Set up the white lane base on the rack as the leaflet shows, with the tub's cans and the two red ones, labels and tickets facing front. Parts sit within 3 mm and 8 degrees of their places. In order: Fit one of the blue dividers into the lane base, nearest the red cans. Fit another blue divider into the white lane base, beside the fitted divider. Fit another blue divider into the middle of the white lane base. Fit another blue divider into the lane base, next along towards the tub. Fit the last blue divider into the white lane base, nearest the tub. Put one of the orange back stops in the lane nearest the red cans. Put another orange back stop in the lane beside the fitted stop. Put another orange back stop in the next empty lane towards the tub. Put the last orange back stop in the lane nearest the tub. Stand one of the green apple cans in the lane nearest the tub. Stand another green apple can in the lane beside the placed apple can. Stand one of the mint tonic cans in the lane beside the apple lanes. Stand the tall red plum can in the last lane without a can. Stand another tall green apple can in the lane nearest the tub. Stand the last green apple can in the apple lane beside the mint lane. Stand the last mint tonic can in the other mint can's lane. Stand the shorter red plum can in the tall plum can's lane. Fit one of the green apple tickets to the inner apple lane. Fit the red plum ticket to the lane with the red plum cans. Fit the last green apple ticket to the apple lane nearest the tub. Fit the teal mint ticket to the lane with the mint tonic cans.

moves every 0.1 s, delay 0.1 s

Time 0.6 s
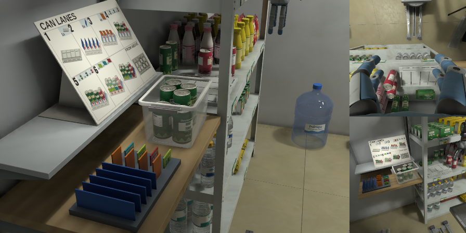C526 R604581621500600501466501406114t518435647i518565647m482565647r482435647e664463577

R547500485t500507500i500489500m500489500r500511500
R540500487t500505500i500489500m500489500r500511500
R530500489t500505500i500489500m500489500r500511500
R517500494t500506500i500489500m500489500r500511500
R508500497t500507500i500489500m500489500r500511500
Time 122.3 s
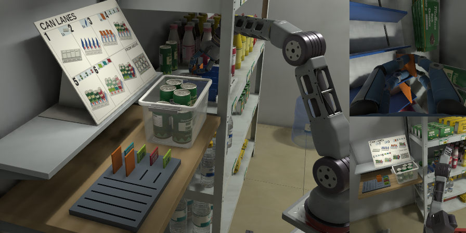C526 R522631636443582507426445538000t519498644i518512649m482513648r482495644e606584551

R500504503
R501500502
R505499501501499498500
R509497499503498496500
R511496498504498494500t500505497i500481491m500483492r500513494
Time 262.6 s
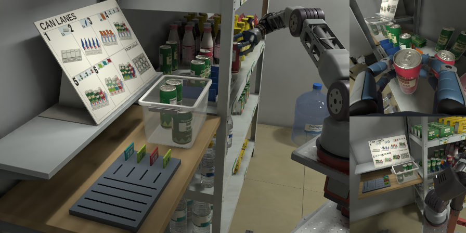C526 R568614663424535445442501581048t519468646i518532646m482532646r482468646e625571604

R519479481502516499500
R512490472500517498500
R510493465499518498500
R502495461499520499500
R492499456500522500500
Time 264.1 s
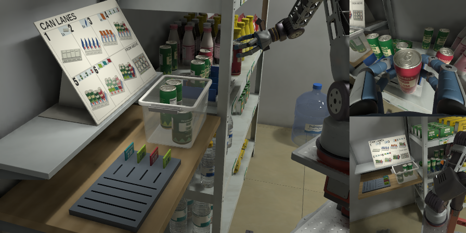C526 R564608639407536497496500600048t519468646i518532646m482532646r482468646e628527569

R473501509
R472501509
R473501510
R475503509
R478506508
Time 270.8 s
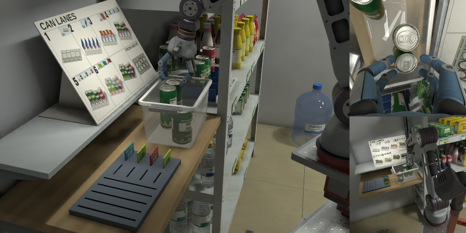C526 R498610551475596508408473529052t518466647i518534647m482534647r482466646e596514519

R500513500
R500513500
R501512500
R500509500
hold
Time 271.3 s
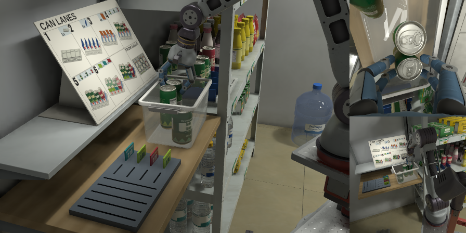C526 R498615551475596508408473529052t518466647i518534647m482534647r482466646e594514519

R500500500
Rt500502500i500499500m500498500r500501500
Rt500505500i500495500m500495500r500505500
Rt500505500m500495500
Rt500505500i500495500m500495500r500505500
Rt500500499i500500499m500499500r500501500
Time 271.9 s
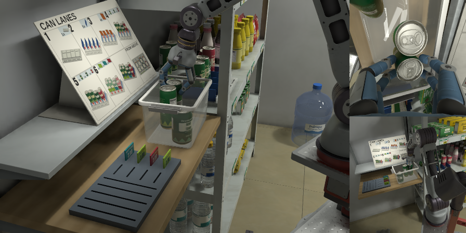C526 R498616551475596508408473529046t518469647i518532647m482531647r482469647e594514519

Rt500509498i500488497m500487497r500512498
Rt500518494i500474492m500474491r500525492
Rt500526491i500464486m500464485r500535486
R500499500i500466487m500466486
R500492500m500467487
R500483500
R500469500
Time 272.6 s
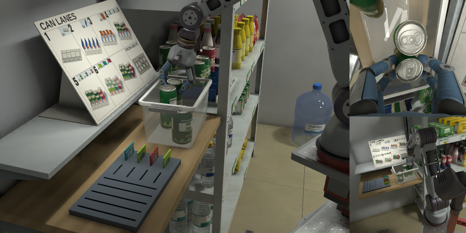C526 R498614551475596508408474529041t519472646i518528646m482527646r482471646e594514519

R500458500
R500450500
R500448500
R499449500
R500450500
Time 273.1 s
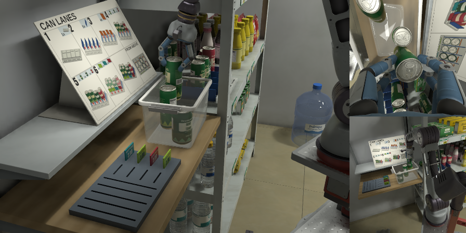C526 R498590551475596508408473529040t519471646i518528646m482527646r482471646e601511517

R500456500
R500465500
R500480500
R500492500
hold
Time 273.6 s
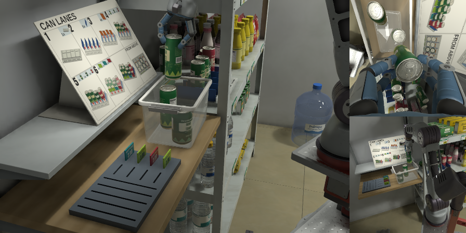C526 R498576551475596508408473529040t519472646i518528646m482527646r482471646e603511516

hold
hold
R496497488500493500500
R492495474500485500500
R487495457501477500500
R485496448501471500500
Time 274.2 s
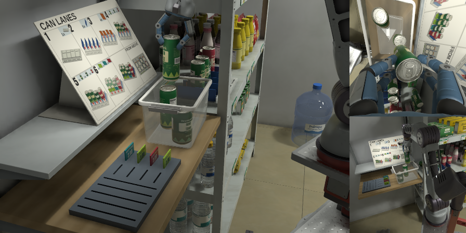C526 R495575542474596504404473512040t519472646i518528646m482527646r482471646e602511515

R482498442500468500500
R482500442500467500500
R482500441500467500500
R483499440500467500500
R482500441500467501500
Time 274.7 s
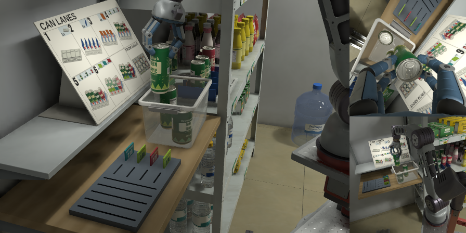C526 R487575515475597492411474463040t519472646i518528646m482527646r482471646e597513511

R483503441500466501500
R484510443500464500500i501468488m501469488r501534486
R486518444500463499500
R488528448499463499500
R490533450499463499500
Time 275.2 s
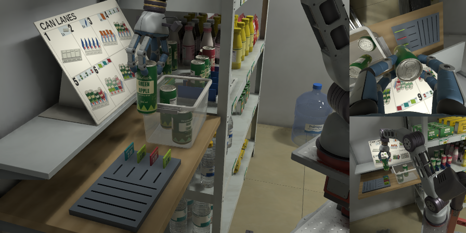C526 R478580486485597480448475418040t519472646i518528646m482527646r482472646e584519504

R490539454499464499500
R491541455499464500500
R491542458499465500500
R493541461499467500500
R495537472500475500500
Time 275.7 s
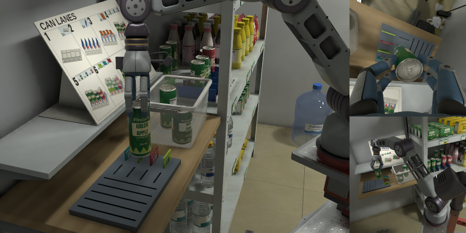C526 R474602461502597475511475404040t519472646i518528646m482527646r482472646e565533493

R497531484500484500500
R498521494500492500500
R499514499
hold
hold
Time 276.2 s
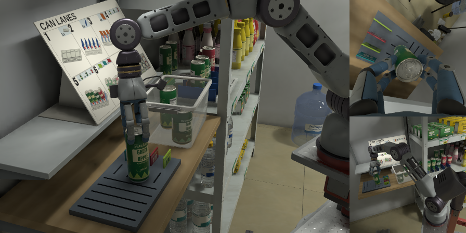C526 R473613457506597476526475407040t519472646i518528646m482527646r482472646e560538491

Ri501468488m501468488r501534486
R500500500i501468488m501468488r501534486
Ri501468488m501469488r501534486
Ri501468488m501468488r501534486
R500501500t499518495i501475492m501476492r501526491
Rt500506499i500491498m500491498r500509498
Rt500499500i500500501m500500501r500499500
Ri500501500m500501500
Rt500499500
Ri500500499m500500499r500499500
Rt500497500i500501500m500501500r500497500
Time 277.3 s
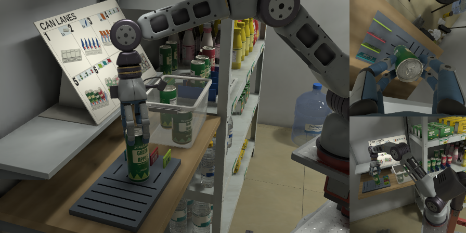C526 R473613457506597476525475407046t519470646i518531646m482531646r482470646e560538491

Rt500494500i500505500m500505500r500494500
Rt499493500i500506500m500506500r500494500
Rt499497500i500506500m500506500r500496500
R500497500i500503500m500504500
R500488500500501500500i500500501m500501500
R501478501499503500500t500498500i500501500m500502500r500497500
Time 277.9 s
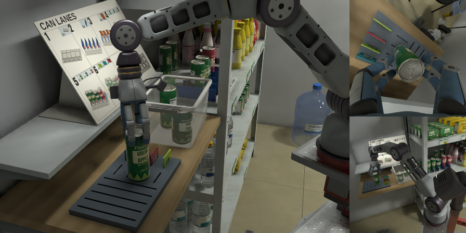C526 R473612457506597476525475407058t518464646i518538646m482537646r482464646e560537491

R502475504495514500500t500495500i500504500m500504500r500495500
R503479507490526500500i500504500
R506487509487535499500
R509493508486538499500
R511496507486540499500
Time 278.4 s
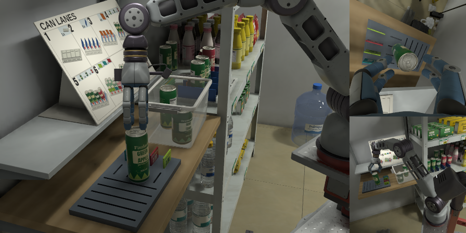C526 R474603459495592462490462408066t518459646i518541647m482541646r482459646e571527497

R512496504486540499500
R511497500485539498500
R510497496485539499500
R508498493485539499500
R508498491485539499500
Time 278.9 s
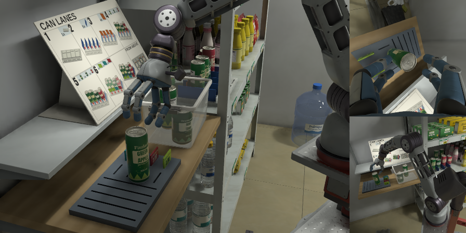C526 R478601460469583453440445442066t518459646i518541647m482541646r482459646e586518500

R506500490485539499500
R505500489485538500500
R504501491484538501500
R504501493484537503500
R503503496484537506500
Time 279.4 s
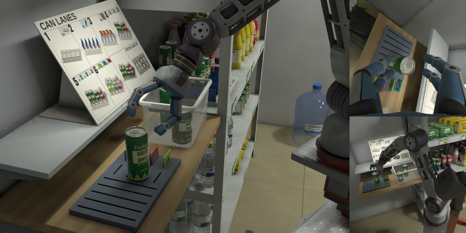C526 R480601455440571463422437507066t518459646i518541647m482541646r482459646e599512497

R503505499484536509500
R504509500482535510500
R505510498479534510500
R506512496477534511500
R507513495476533511500
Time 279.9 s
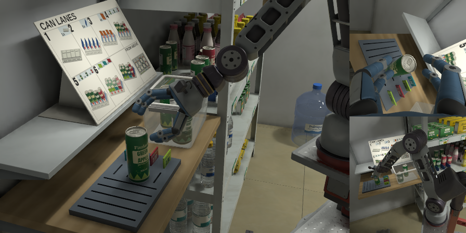C526 R482604455414551491459444572066t518459646i518541647m482541646r482459646e601513489

R508514494475533512500
R507514494474533512500
R504515493475533512500
R499515494476532511500
R495514496480527509500
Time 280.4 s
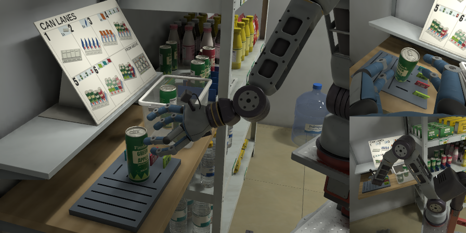C526 R484610452410535524518480596066t518459646i518541647m482541646r482459646e592520474

R493510499485520507500
R495505500492511504500
R498502500
hold
hold
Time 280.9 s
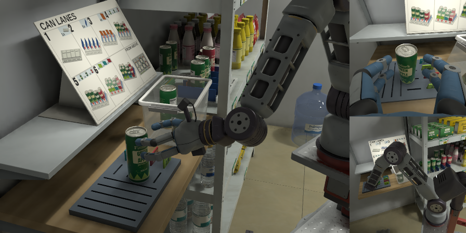C526 R483614452414534539541500591066t518459646i518541647m482541646r482459646e587525468

hold
R494502502500498500500
R488503504500497500500
R485504506500497500500
R486503505
R487503505
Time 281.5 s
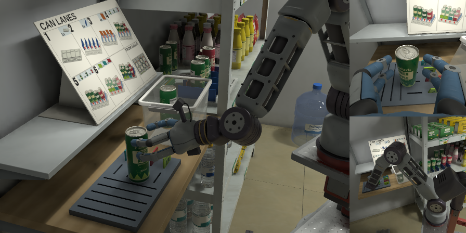C526 R478615454413534536538500592066t518459646i518541647m482541646r482459646e584526469

R489502505
R493501503
hold
hold
Rt500502500i500498500m500498500r500502500
